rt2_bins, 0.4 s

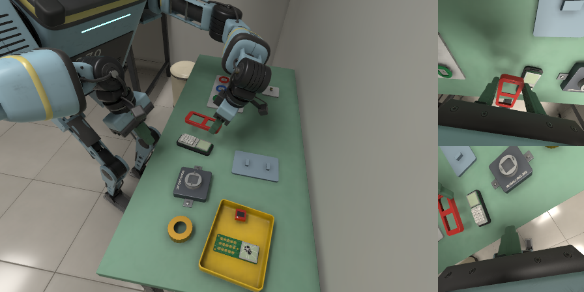R 417 -151 844, 30 17 -94, 1 -99 -17, 0. L 534 24 831, -37 -4 -93, 12 -99 -1, 50. Base. Camera 760 -445 1313, -27 61 -75, 87 49 9

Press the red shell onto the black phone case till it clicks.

0 142 158 138 147 83 151 255 129 93 123 128 128 131 153 128 128 128
